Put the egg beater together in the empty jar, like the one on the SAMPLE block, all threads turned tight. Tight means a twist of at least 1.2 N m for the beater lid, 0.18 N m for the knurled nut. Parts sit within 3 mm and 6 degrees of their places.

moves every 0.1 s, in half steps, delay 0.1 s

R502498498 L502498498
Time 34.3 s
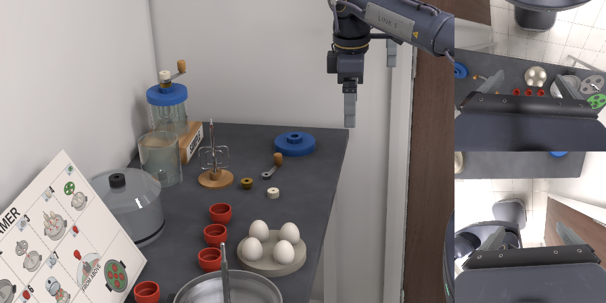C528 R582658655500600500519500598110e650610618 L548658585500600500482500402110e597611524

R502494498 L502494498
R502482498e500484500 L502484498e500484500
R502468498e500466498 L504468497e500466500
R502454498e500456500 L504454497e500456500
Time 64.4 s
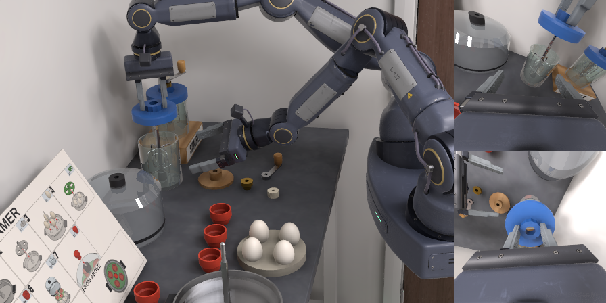C528 R443685666500600500401500487042e522623668 L465710654408532525518478596110e569632621

L492524520474534521500
L494516513481524516500
L499504506491514508500
L502500502
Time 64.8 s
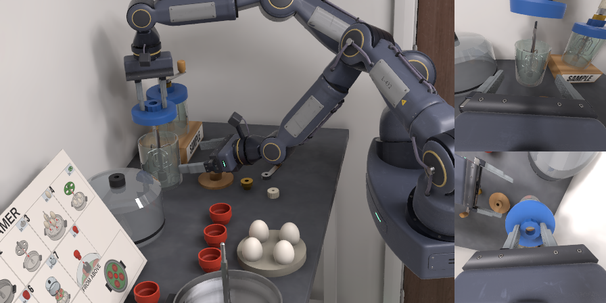C528 R443685666500600500401500487042e522623668 L463715658412525539541500591110e563639622

hold
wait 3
L501496496
hold
L503496495
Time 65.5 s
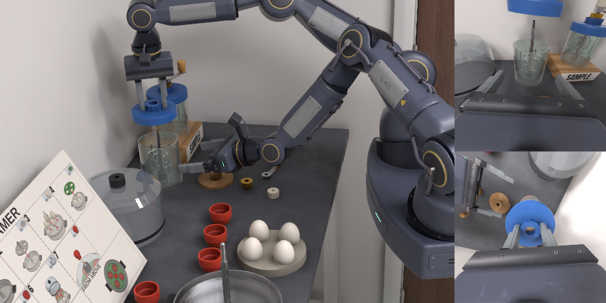C528 R443685666500600500401500487042e522623668 L463715658412525541542500591110e562639622

hold
hold
hold
R504506499 L493502504
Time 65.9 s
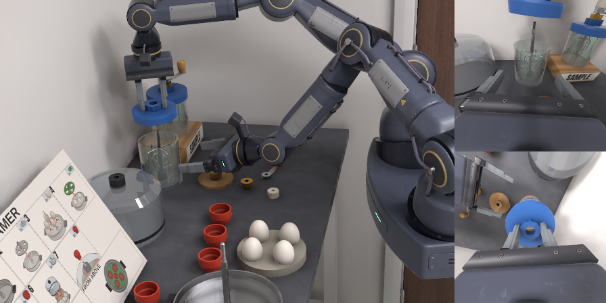C528 R443685666500600500401500487042e522623668 L463715657412525541542500591110e562639622

R504516499 L480506510
R504524499 L464510515498498502500
R504528497 L455512521
R504530497 L452512524
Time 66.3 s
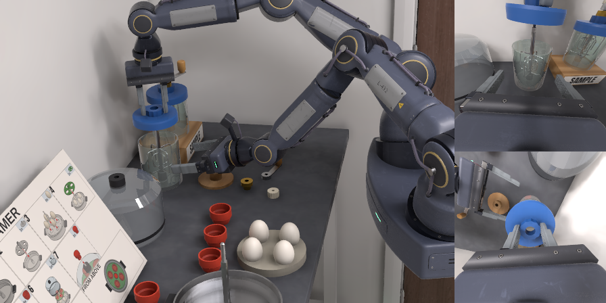C528 R443689667500600500401500487042e522624669 L457717660412525540541501591110e560642622

R502530500 L449512522
R502530500 L451512520
R504530497 L451512522
R504526497 L463508518
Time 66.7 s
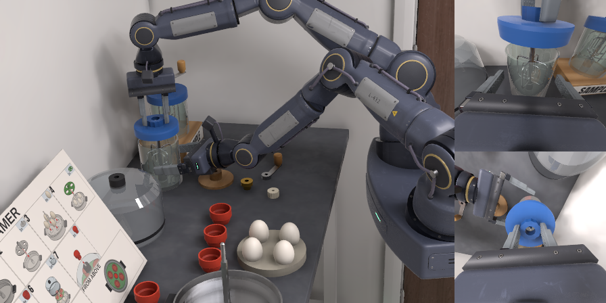C528 R443696667500600500401500487042e521625670 L446720665411525539541501591110e553651621

R504520497 L474506511
R504510497
hold
hold
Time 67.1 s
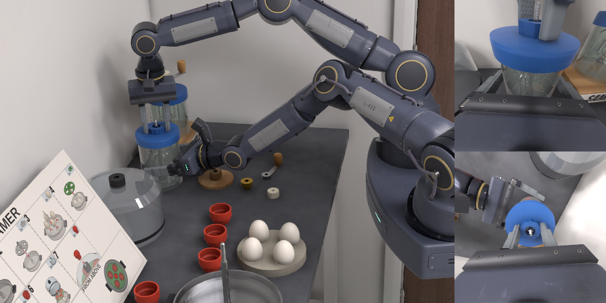C528 R443700667500600500401500487042e521626671 L441721668411525539541501591110e549658620

L502496498502500500460
L500496498502500500460
L502498498500500500460
L502498498500500500460
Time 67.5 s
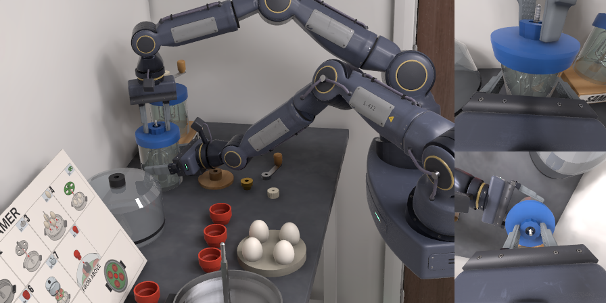C528 R443700667500600500401500487042e521626671 L441721668412525540541500591099e549657619

L504498497500500500490
L504498497500500500490
L504498497500500500490
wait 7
R502502498 L502498498
R502504498 Le505508503
R502506498
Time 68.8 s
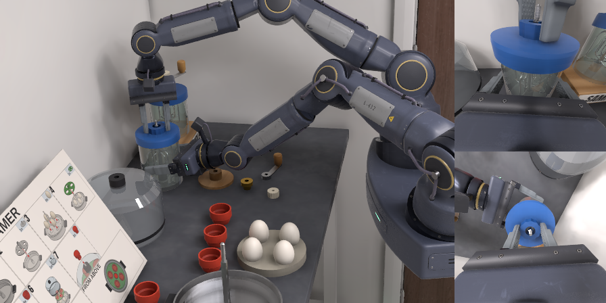C528 R443700667500600500401500487042e521626670 L441721668412525540541500591099e549657619

R502506500
R502508500
R502508498
R502508498
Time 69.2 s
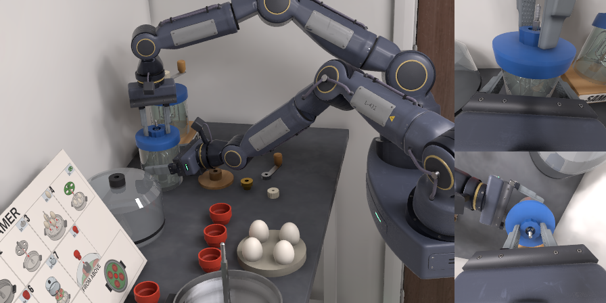C528 R443702667500600500401500487042e520627671 L441721668412525540541500591099e549658620

R504508497
R504506499
R502506500
hold
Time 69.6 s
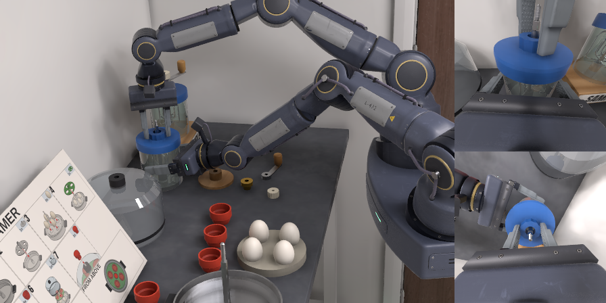C528 R443704666500600500401500487042e520627671 L441721668412524540541500591099e549658620

hold
R502498498
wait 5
R502498500500520500500
R502500500500558500500
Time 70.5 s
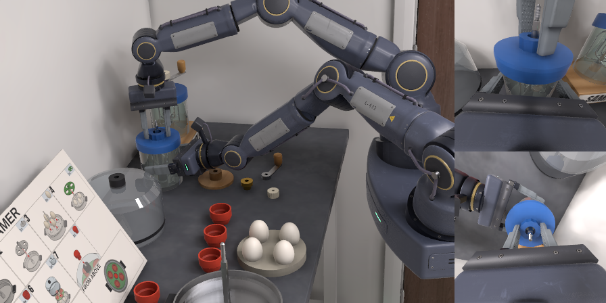C528 R443704667500600500401500488042e520628671 L441721668412524540541500591099e549658620

R502500500500584498500
R502502500500594498500
R504502497500594500500
R504502497500596500500
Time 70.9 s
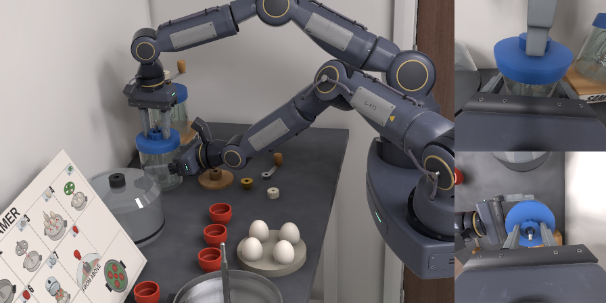C528 R443704667500600500411500546042e520627669 L441721668412525540541500591099e549658620

R504502497500594498500
R504500497500594498500
R504502497500594498500
R504502497500596498500
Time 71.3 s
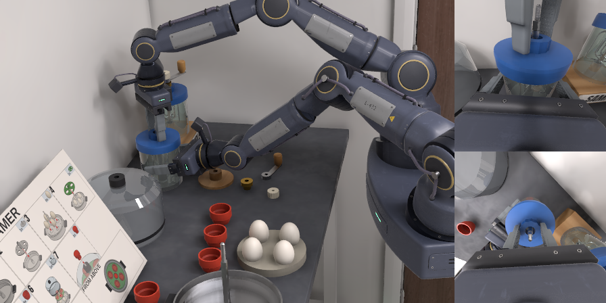C528 R443704667500600500453500588042e520626666 L441721668412524540541500591099e549658620

R504502497500594498500
R504500497500594498500
R504502497500594498500
R504502497500594498500
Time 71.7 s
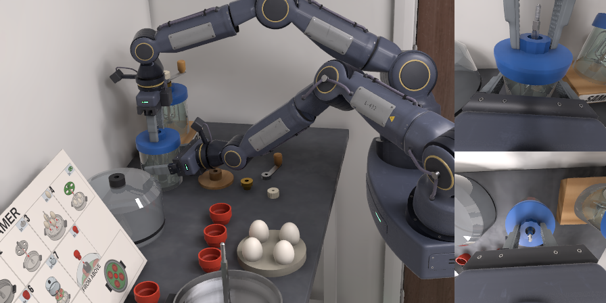C528 R443704667500600500521500598042e519625663 L441721668412524540541500591099e549658620

R504502497500594500500
R504500497500596500500
R504500497500596500500
R504500497500594500500
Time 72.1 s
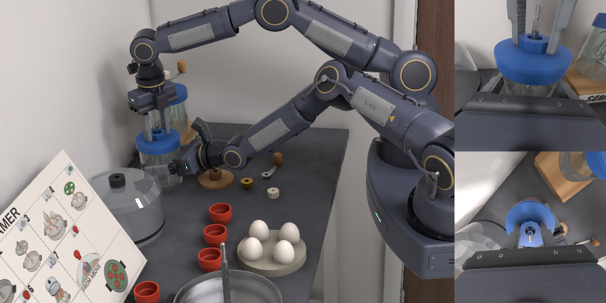C528 R443704667500600500584500555042e519625660 L441721668412524540541500591099e549658620

R503500495500592500500
R503500495500594500500
R503502495500596500500
R503502495500596500500
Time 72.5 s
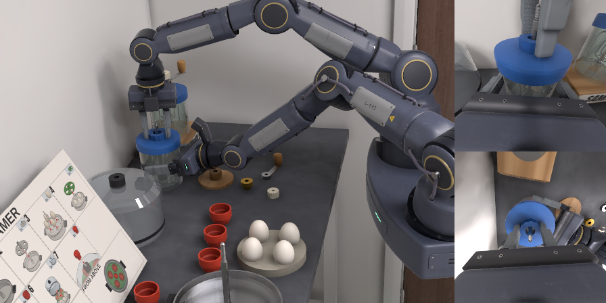C528 R443704667500600500599500490042e519625656 L441721668412524540541500591099e549658620

R501502496500596500500
R501500496500592500500
R501500496500574500500
R501500496500538500500
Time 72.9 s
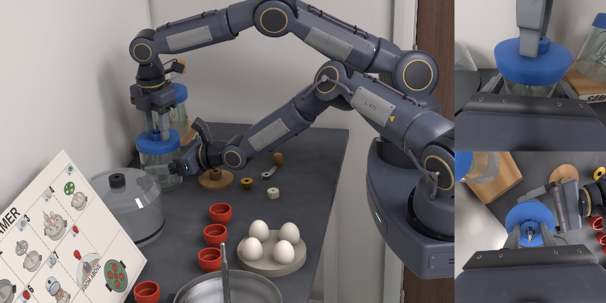C528 R443705667500600500571500429042e518625653 L441721668412524540541500591099e549658620

hold
hold
R502498498500500500513
R502496498500498500500
hold
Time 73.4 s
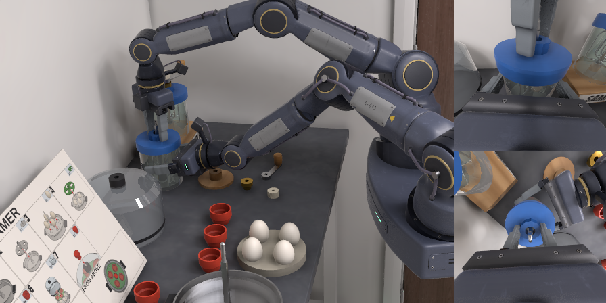C528 R443705667500600500563500423042e518626652 L441721668412525540541500591099e549658620

R501496496500492500500
R504498497500456500500
R504498499500418500500
R502498500500398500500
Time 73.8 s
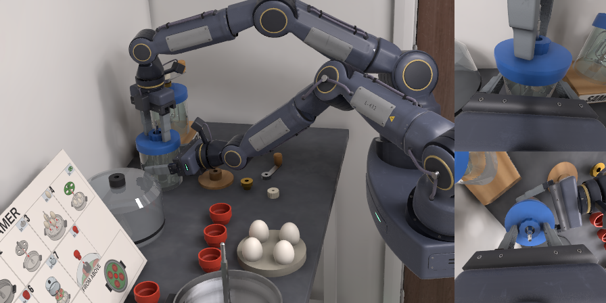C528 R443705666501600500579500439055e518625653 L441721668412524540541500591099e549658620

R502498498498396500500
R504498497498394500500
R504496499500394500500
R502498498500392500500
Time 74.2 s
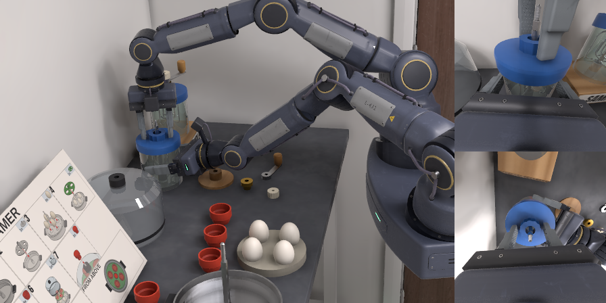C528 R443704667501600499600499500055e519625657 L441721668412524540541500591099e549658620

R502498498500396500500
R504498497500394502500
R504498499500394502500
R502498500500394500500
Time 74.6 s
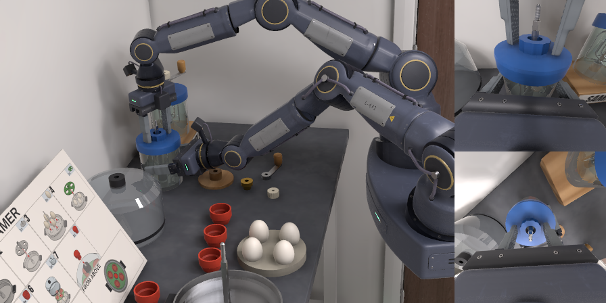C528 R443704666500600500563500578055e519625660 L441721668412524540541500591099e549658620

R502498498500396500500
R504498497500396500500
R504498497500396500500
R502498498500394500500
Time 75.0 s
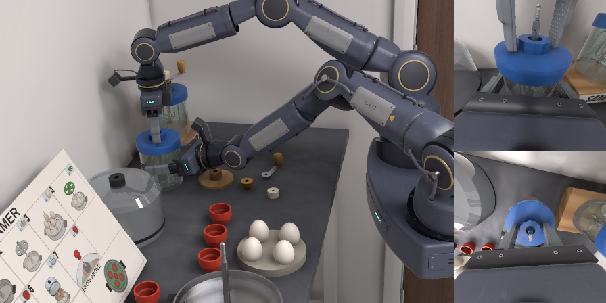C528 R443704667500600500500500600055e519625664 L441721668412524540541500591099e549658620

R502498500500394500500
R502498498500394500500
R502498498500396500500
R504498497500396500500
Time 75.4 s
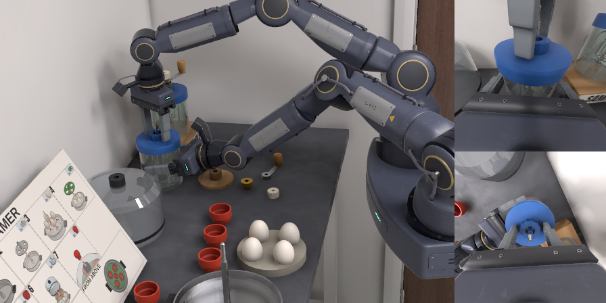C528 R443704667501600500423501564055e519627667 L441721668412524540541500591099e549658620

R504498497500402500500
R504502497500436500500
R502506498
hold
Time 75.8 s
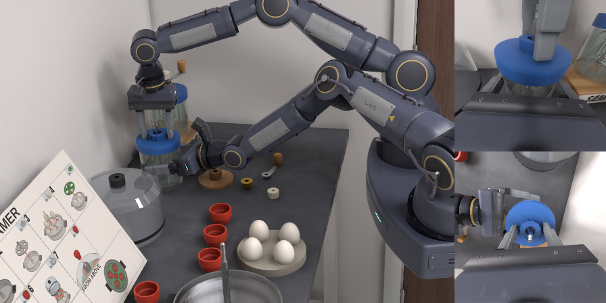C528 R443705667501600500401501512055e520628669 L441721668412524540541500591099e549658620

R502504498
hold
R504504497500500500460
R504504497500500500460
R502504498500500500460
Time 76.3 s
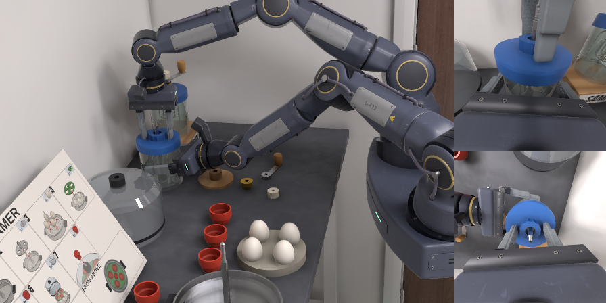C528 R443705667500600500401500512055e520628670 L441721668412524540541500591099e549658620

hold
R504504497500502500460
R502504498500502500490
R502504498500502500490
R502504498500500500490
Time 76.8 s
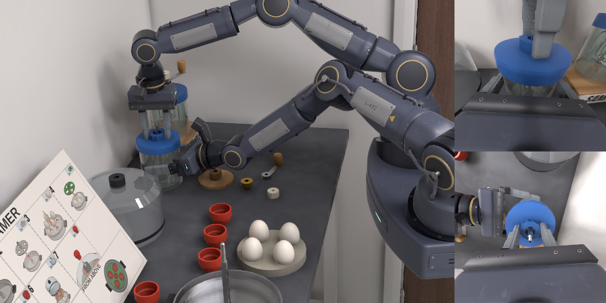C528 R443705667500600500401500512042e520628670 L441721668412524540541500591099e549658620

hold
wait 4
R504506497500522500500
R504512497500560500500
R504518497500590500500
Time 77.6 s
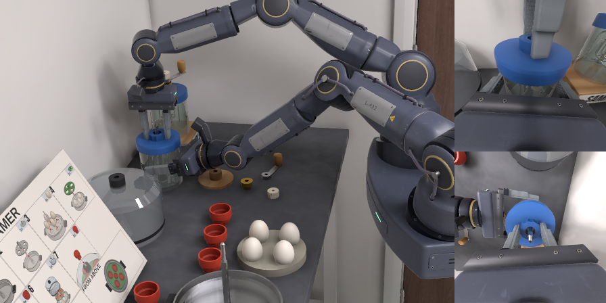C528 R443705667500600500403500523042e520628669 L441721668412524540541500591099e549658620

R504520497500598500500
R504522497500598500500
R504524497500600498500
R504524497500600498500
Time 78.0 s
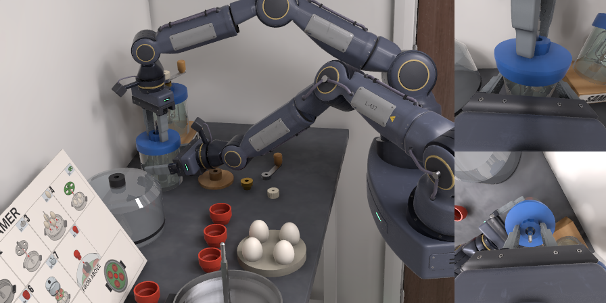C528 R443705667500600500434500575042e519627667 L441721668412524540541500591099e549658620

R504524497500600500500
R504524497500600500500
R504524497500600498500
R504524497500600498500
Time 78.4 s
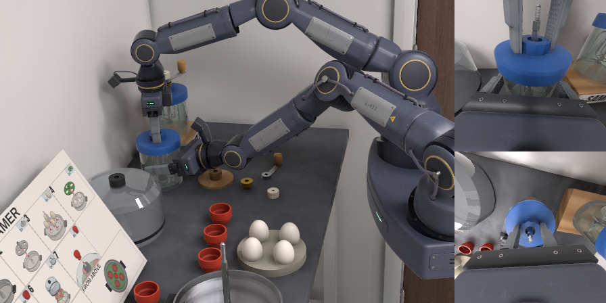C528 R443705667500600500508500600042e519626664 L441721668412524540541500591099e549658620

R504524497500600500500
R504522497500602498500
R504524497500600498500
R504524497500600500500
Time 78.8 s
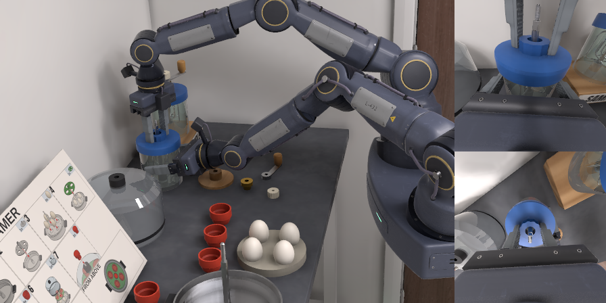C528 R443705667500600500572500570042e519626660 L441721668412524540541500591099e549658620

R504522497500600498500
R504524497500600498500
R504524497500600500500
R504522497500594498500
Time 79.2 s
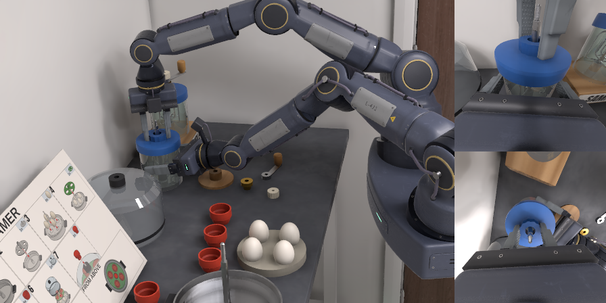C528 R443705667500600500600500506042e518626657 L441721668412524540541500591099e549658620

R504522497500570498500
R504524497500548500500
R504522497500540500500
R502522498500540498500
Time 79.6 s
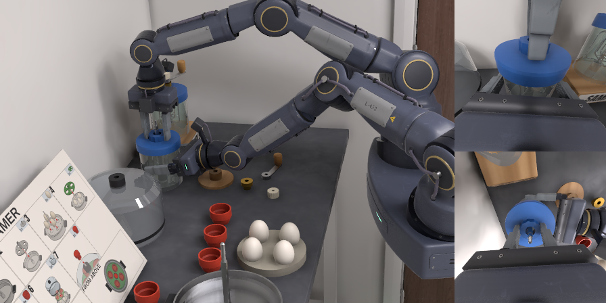C528 R443705667500600500593500464042e518626655 L441721668412524541542500591099e549658620

R501522496500542498500
R503524495500542500500
R504522497500536500500
R504522497500530500500
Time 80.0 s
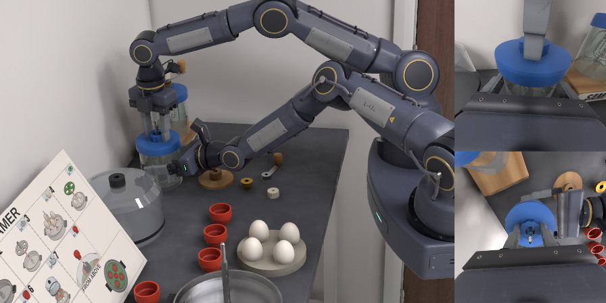C528 R443705667500600500584500446042e518626654 L441721668413524543544500590099e548658619

R503524495500526500500
R503524495500526500500
R503524495498528500500
R503524495498528500500
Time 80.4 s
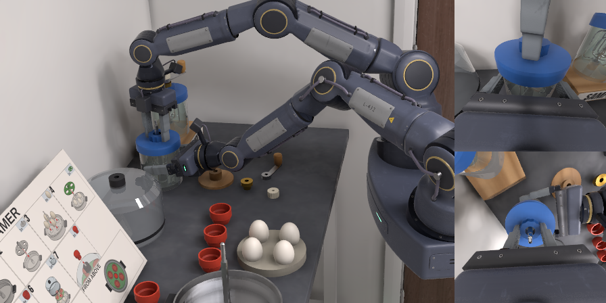C528 R443705667500600500580500440042e518626653 L441721668413524544545500589099e547657618

hold
hold
R502514498500502500500
R502508498500488500518 L502498498500490500511
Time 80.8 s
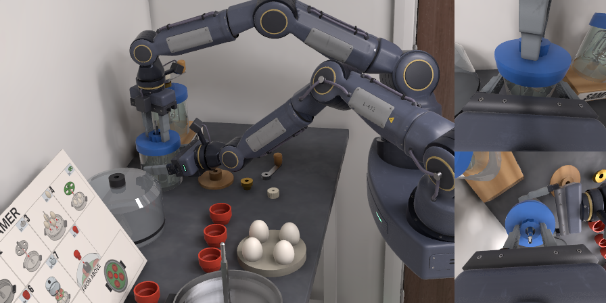C528 R443705667500600500578500437042e518626653 L441721668413524544545500589099e547657618

R502506500500488500500
L504498497
hold
hold
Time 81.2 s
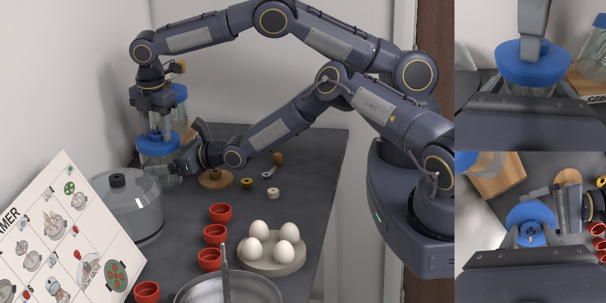C528 R443705667500600500581500442059e518626654 L441721668411524539541500591109e549658620

hold
L504498497
L513496493
R505504495 L524492489
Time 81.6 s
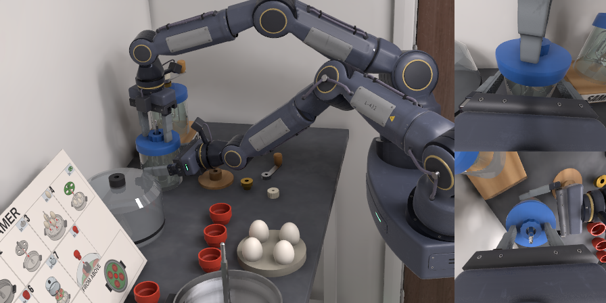C528 R443705667500600500581500442059e518626654 L441721668412525540541500591110e549658620

R505494495 L543484479
R505480495 L557482470500500500460
R504456497500500500500 L567476467500500500460
R504438497500498500492 L565474459500502498460
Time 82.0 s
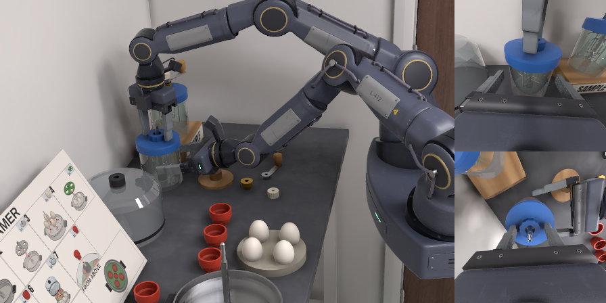C528 R443704667500600500582500442060e518625653 L449719664412525540541500591110e554650621

R515430495500490500500 L552464445497506494500
R529428490500480500500 L541456431494510489460
R538452486500474500500 L532462437494512489460e464406432
R540482486500470500500 L525478452494510491468e413414387
